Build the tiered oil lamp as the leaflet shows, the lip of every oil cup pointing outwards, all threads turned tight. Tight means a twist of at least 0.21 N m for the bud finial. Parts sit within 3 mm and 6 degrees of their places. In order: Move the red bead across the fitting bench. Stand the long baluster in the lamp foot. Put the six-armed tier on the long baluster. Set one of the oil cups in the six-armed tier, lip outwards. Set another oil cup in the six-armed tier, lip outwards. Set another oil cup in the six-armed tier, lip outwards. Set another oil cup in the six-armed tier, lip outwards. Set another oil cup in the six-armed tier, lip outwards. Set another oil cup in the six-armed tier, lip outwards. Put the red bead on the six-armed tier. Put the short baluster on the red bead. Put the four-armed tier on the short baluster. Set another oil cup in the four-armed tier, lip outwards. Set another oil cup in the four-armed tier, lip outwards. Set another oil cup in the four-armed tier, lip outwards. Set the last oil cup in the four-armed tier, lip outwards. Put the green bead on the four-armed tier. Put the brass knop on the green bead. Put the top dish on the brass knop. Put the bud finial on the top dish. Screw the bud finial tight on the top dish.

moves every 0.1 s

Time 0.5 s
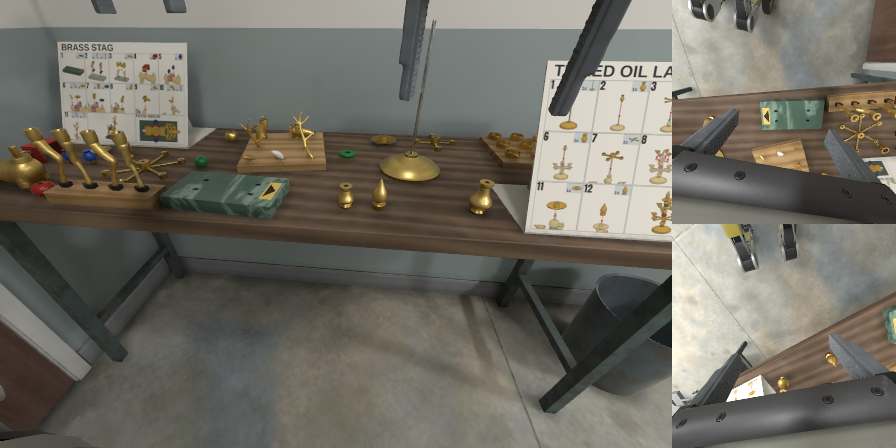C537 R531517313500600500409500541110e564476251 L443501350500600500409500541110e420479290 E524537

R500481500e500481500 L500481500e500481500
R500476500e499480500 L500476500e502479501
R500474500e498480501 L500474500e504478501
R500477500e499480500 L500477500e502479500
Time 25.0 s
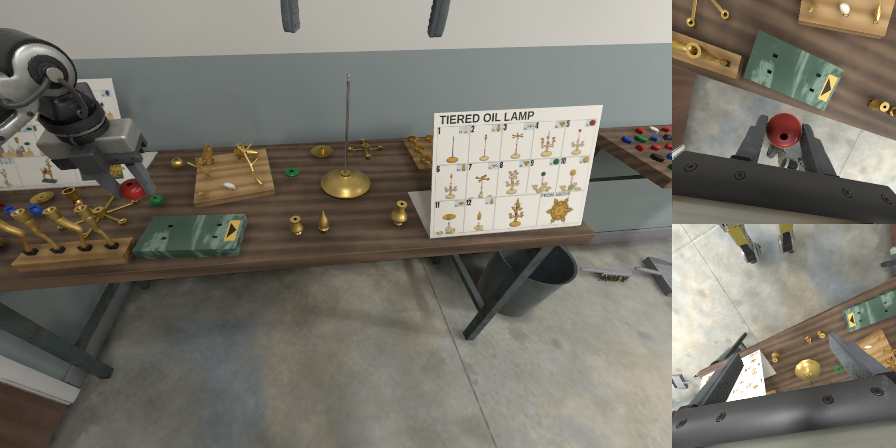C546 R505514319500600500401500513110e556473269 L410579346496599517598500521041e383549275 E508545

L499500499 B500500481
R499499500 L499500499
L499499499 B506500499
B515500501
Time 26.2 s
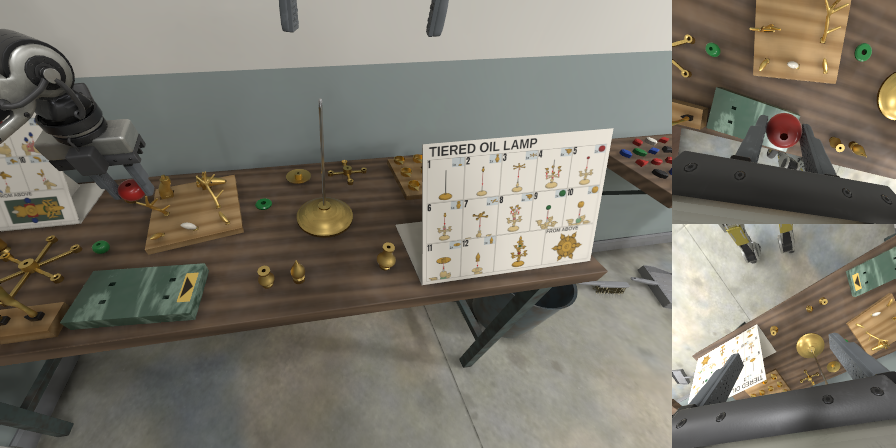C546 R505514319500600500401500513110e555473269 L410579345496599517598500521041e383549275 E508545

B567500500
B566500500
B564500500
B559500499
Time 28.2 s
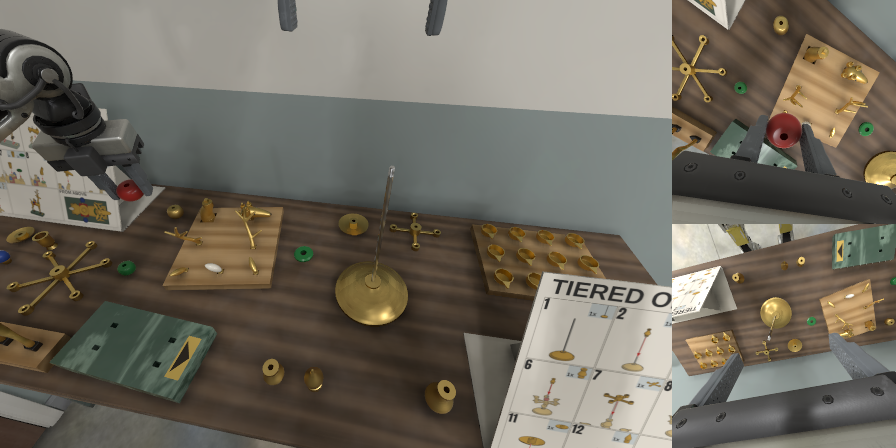C546 R505514319500600500401500513110e555473269 L409579345496599517598500522041e383549274 E508545

B500500557
B500500546
B500500533
L501499500 B500500519
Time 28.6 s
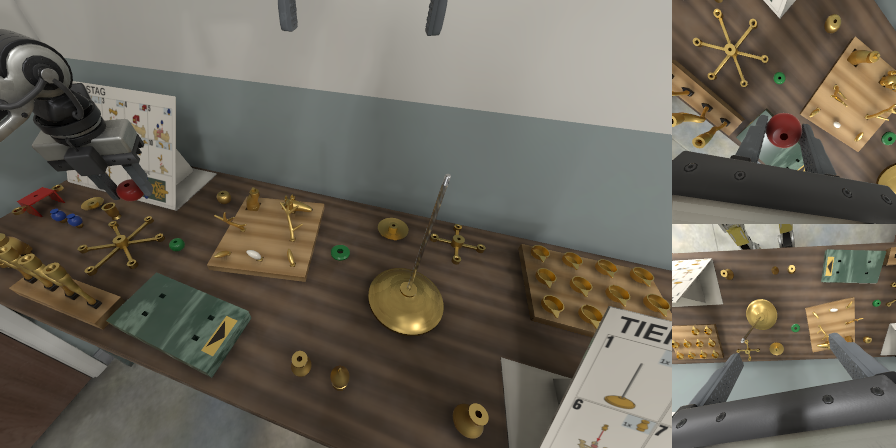C546 R505514319500600500401500513110e555473269 L409579345496599517598500522041e383549274 E508545

L502499500
R502500500 L502499501500501500500
hold
hold
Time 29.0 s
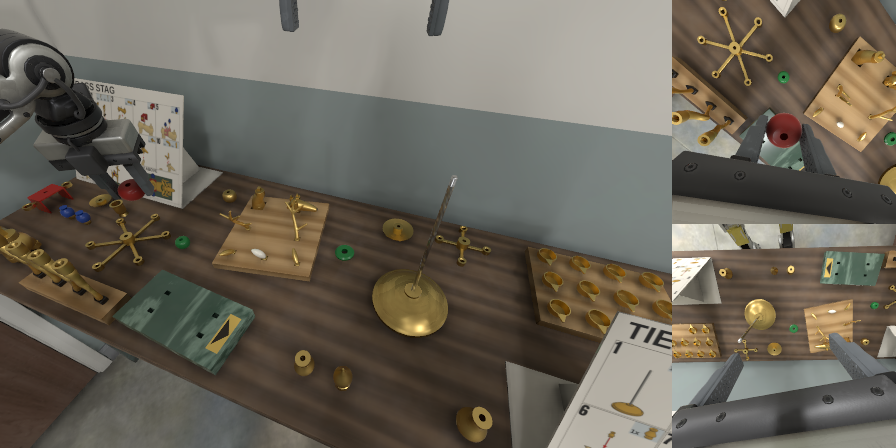C546 R505514319500600500401500513110e555473269 L410579345496599517598500521041e383549274 E508545

hold
L515505487499501500500
L530511473498502500500
L541516464497503500500
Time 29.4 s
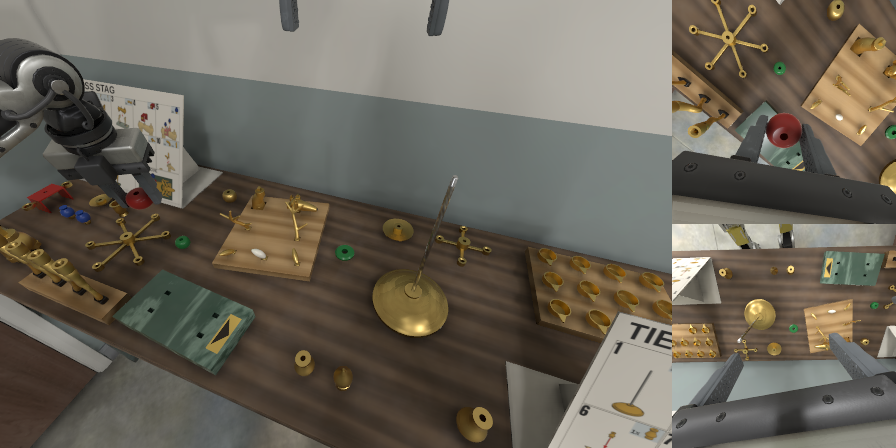C546 R505514319500600500401500513110e555473269 L416582340497599516598500520041e382550273 E508545

L546520461496503499500
L550524463495504499500
L551527466495504499500
L552531471496503499500e518520515
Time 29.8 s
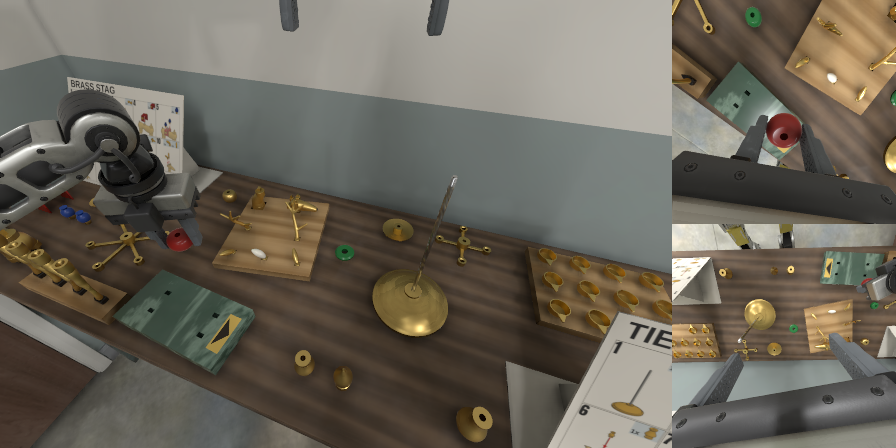C546 R505514319500600500401500513110e555473269 L437592324498600510599500514041e385556274 E508545

L552533477496503499500e522522518
L553535483496504499500e529527520
L552538487496504499500
L551539490497503500500
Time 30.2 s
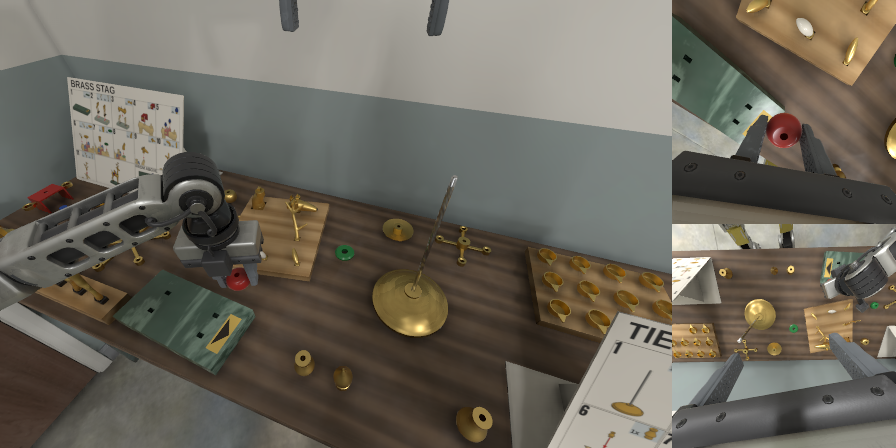C546 R505514319500600500401500513110e555473269 L460608316499600504600500509041e398568282 E508545

L549538493497503500500
L541533495
L530525497499501499500
L516513498499501499500
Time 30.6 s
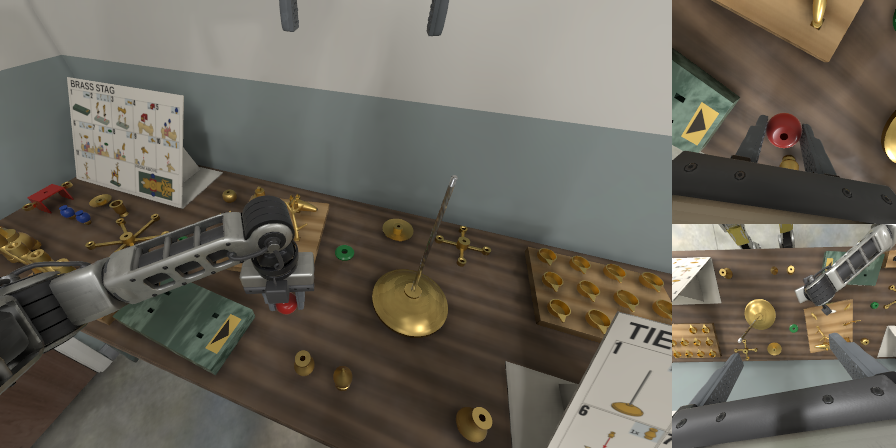C546 R505514319500600500401500513110e555473269 L478623314499600500600501506041e412578286 E508545

hold
hold
L500499500
L500501500
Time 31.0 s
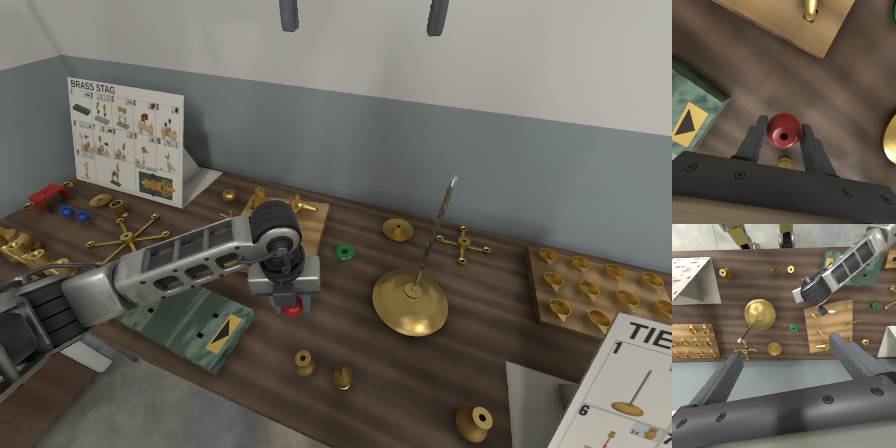C546 R505514319500600500401500513110e555473269 L479624314500600500600500505041e413578287 E508545

L500509501
L500518501
L500519500
L500514500
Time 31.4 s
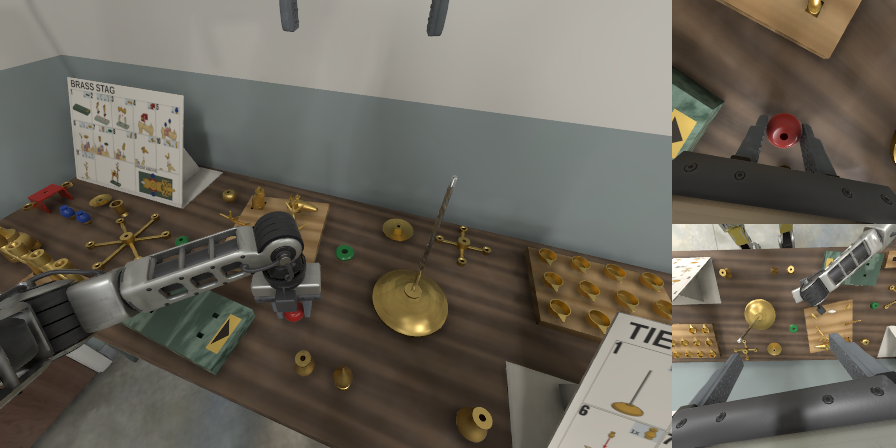C546 R505514319500600500401500513110e555473269 L479630314500600500600500505041e414580285 E508545

L500510500
L500508500
hold
hold
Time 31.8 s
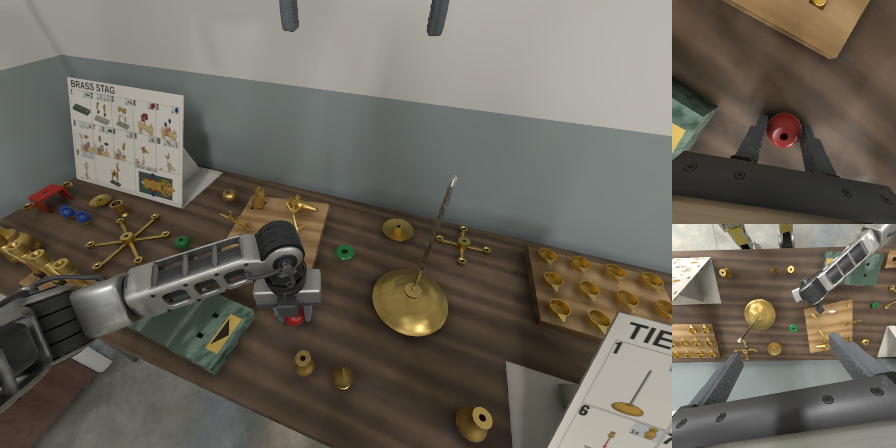C546 R505514319500600500401500513110e555473269 L479634314500600500600500505041e414581284 E508545

hold
R499485486 L500500500500500500523
R498468471 L500498500
R498457461 L500484499
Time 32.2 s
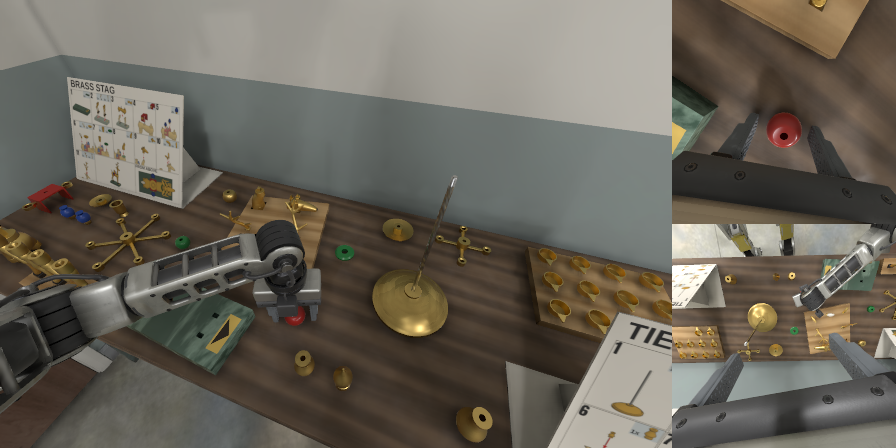C546 R505505311500600500401500513110e556470266 L479633314500600500600500505064e414581284 E508545

R498454459e497484473 L501468499
R498460464 L504461499502503500500
R497470472 L510462497504507500500e504486516
R499484485 L526471492508516500500e513486520
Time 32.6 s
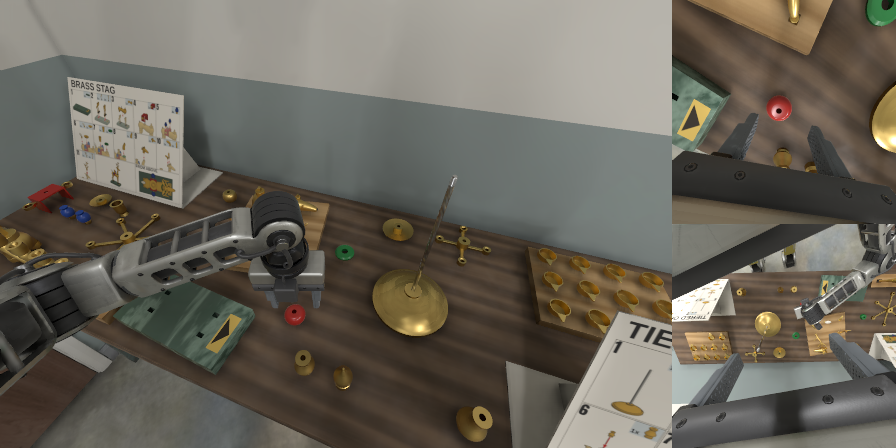C546 R504489297500600501401500513110e555465256 L483616313500600505600500497064e414576289 E508545

L541482486513525499500
R501500500 L550488482515530497500
L553489481515532494500
L553489481515532492500
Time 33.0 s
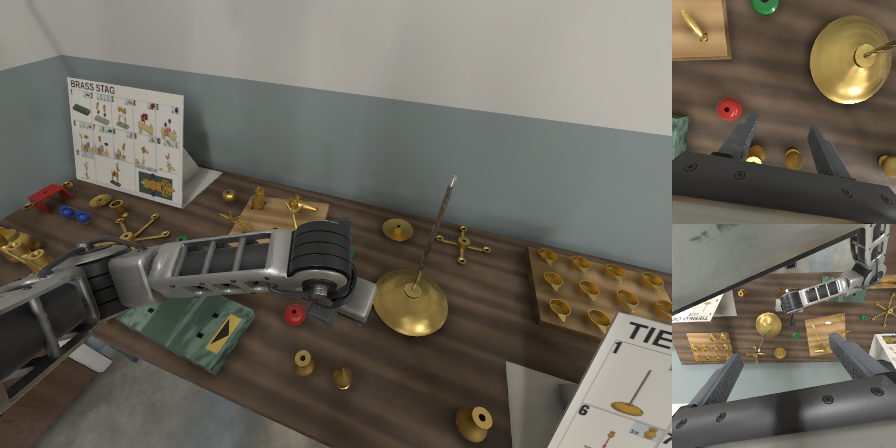C546 R504489297500600500401500513110e555464255 L505611305513596524588500453064e426575296 E508545

L554489480514532491500
L555489478513532489500
L555489478511532487500
L553490476509532486500
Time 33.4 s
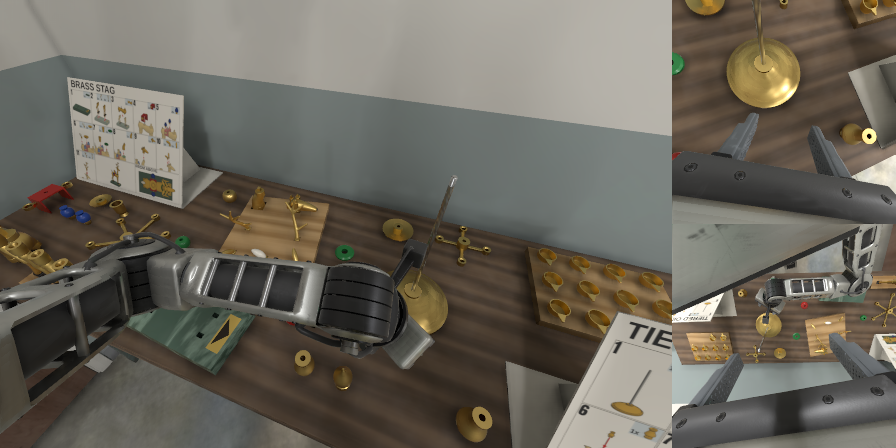C546 R504489297500600500401500513110e555464255 L529606296542586529556500417064e437575299 E508545

L550492475508532485500
L544494472506533485500
L537498469503534486500
L526504467501534487500
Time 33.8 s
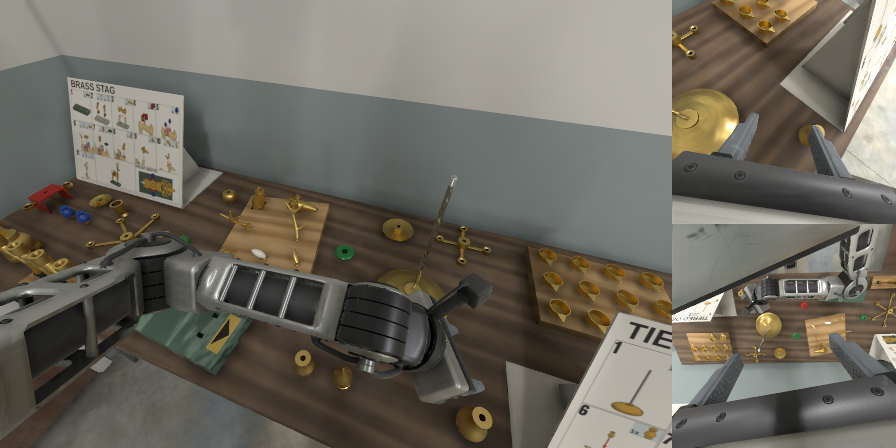C546 R504489297500600500401500513110e555464255 L547604283568573507509501400064e441575299 E508545

L514510467499533489500
L501514471498527492500
L492515477498520495500
L492510487499512498500
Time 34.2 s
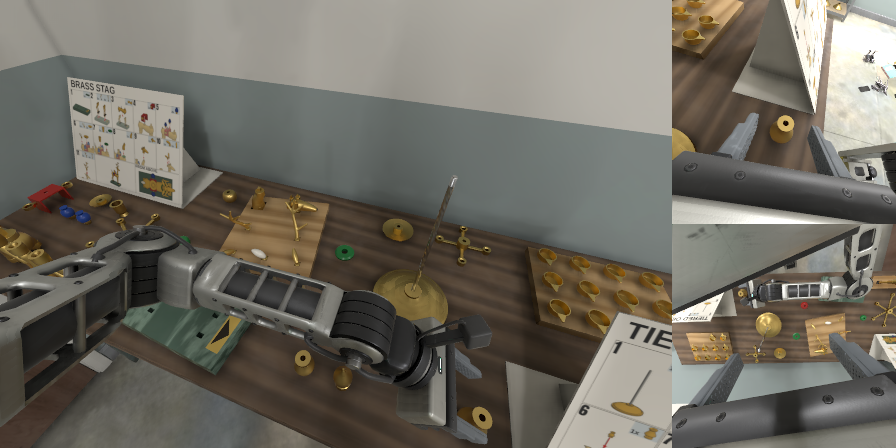C546 R504489297500600500401500513110e555464255 L547610271572566480472500404064e438572300 E508545

L497504496
hold
hold
L505516499
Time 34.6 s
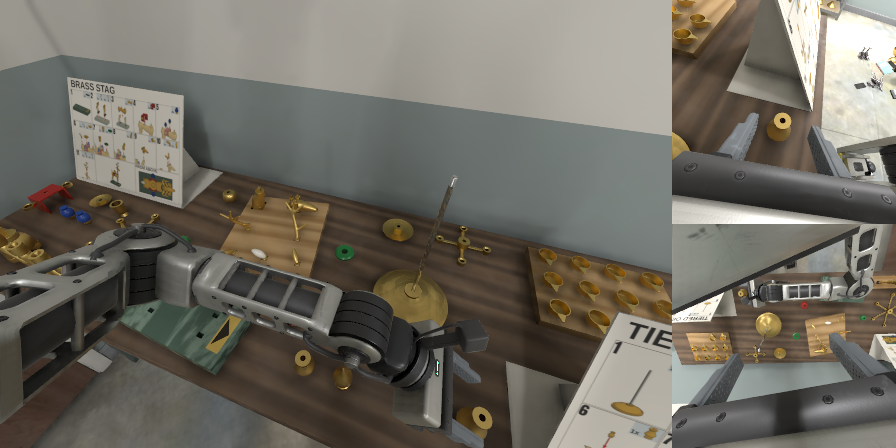C546 R504489297500600500401500513110e555464255 L547611271572566478471500404064e437572301 E508545

L510532497
L512535496
L510531497
L509524498
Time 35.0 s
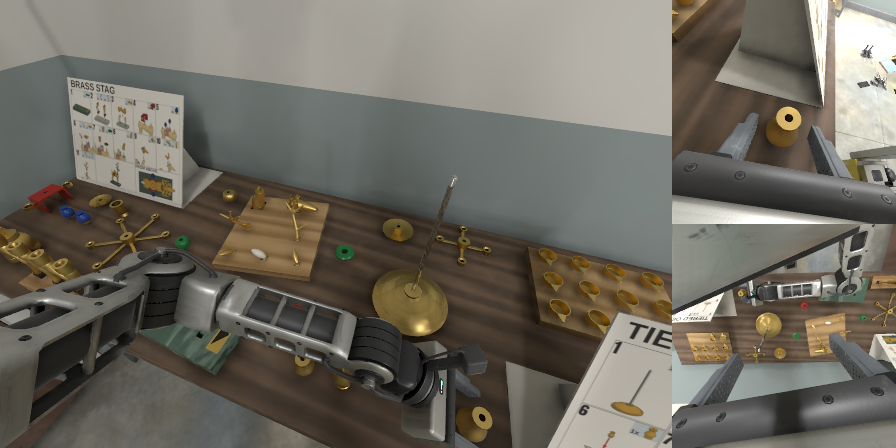C546 R504489297500600500401500513110e555464255 L552626269572566478471500404064e442578296 E508545

L507518498
L504510498
hold
L500500500
hold
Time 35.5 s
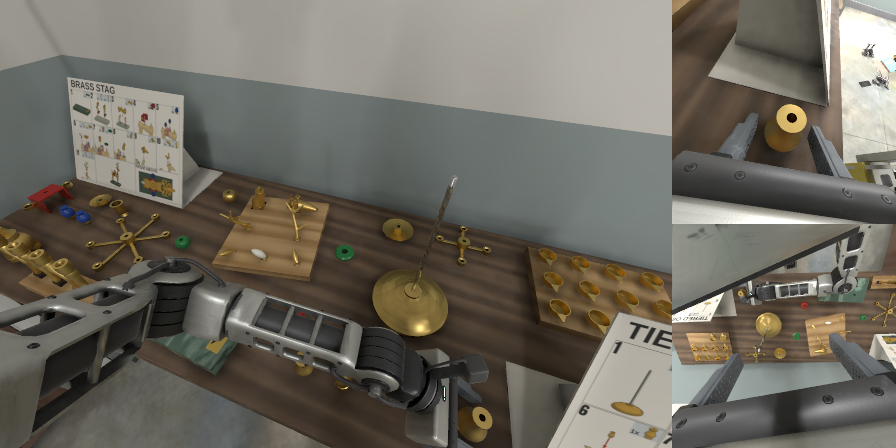C546 R504489297500600500401500513110e555464255 L554629268572566478471500404064e444581295 E508545

L500500501500500500460
L500500500500500500460
L500500500500500500460
L500500500500500500490
L500497500500500500490
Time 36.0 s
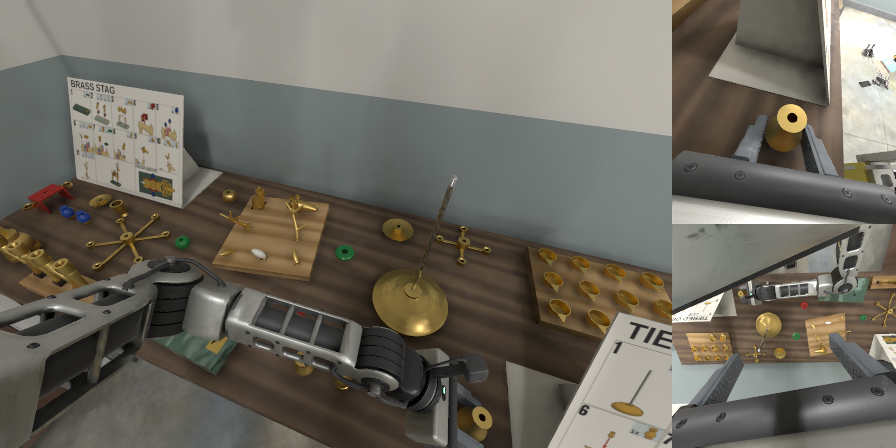C546 R504489297500600500401500513110e555464255 L554629269572566478471500404043e444581295 E508545

L500483501500500500490
L499467503
L494456510500498500500e491482514
L488451519500495500500e485477516
